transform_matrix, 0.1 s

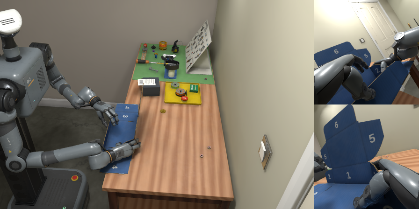R 574 -76 824, 14 87 -48, 96 0 29, 81, tips 23 -2 122, 28 96 125, 6 95 125, -13 40 67. L 468 -10 894, 44 -42 -79, -70 39 -60, 64, tips 16 -9 124, 27 -89 125, 6 -90 124, -13 -40 67. Base. Camera 749 -1128 1893, -3 80 -61, 100 5 3
right matrix: -0.247 0.958 0.144 0.574 0.501 -0.001 0.865 -0.076 0.829 0.286 -0.480 0.824; gripper: 0.081; thumb: 0.023 -0.002 0.122; index: 0.028 0.096 0.125; middle: 0.006 0.095 0.125; ring: -0.013 0.040 0.067
left matrix: -0.560 -0.701 0.442 0.468 -0.819 0.389 -0.422 -0.010 0.124 -0.598 -0.792 0.894; gripper: 0.064; thumb: 0.016 -0.009 0.124; index: 0.027 -0.089 0.125; middle: 0.006 -0.090 0.124; ring: -0.013 -0.040 0.067
base: 0.000 0.000 0.000

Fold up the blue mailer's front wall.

right matrix: -0.273 0.951 0.147 0.573 0.522 0.018 0.853 -0.076 0.808 0.309 -0.502 0.810; gripper: 0.090; thumb: 0.001 -0.012 0.117; index: 0.028 0.094 0.125
left matrix: -0.456 -0.782 0.425 0.449 -0.877 0.314 -0.363 0.029 0.150 -0.539 -0.829 0.882; gripper: 0.067; thumb: 0.016 -0.006 0.124; middle: 0.006 -0.089 0.125
